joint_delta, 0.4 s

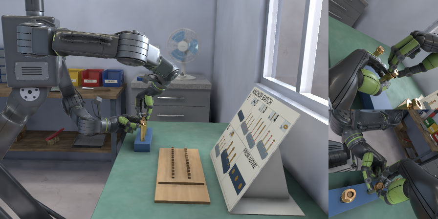R joints 87 29 -106 85 -52 64 97, 419 -59 115, -3 -1 -100, -58 82 1, 10, tips 15 33 124, 23 61 126, 6 57 125, -10 43 56, -22 42 51. L joints 16 5 -80 91 112 90 -5, 412 -54 79, 89 -44 -14, -44 -90 0, 11, tips 14 -33 124, 23 -59 125, 6 -59 125, -10 -43 56, -22 -42 51. Torso joints 439. Base. Camera 186 -1312 441, 24 94 -23, 97 -24 2

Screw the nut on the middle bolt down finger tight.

R503519494526492458549490t504521493i498486494m501493497r500500500l501499501 L500499500497502500500489t500483494i500509496m499510495r500500500l501500500 B500500500
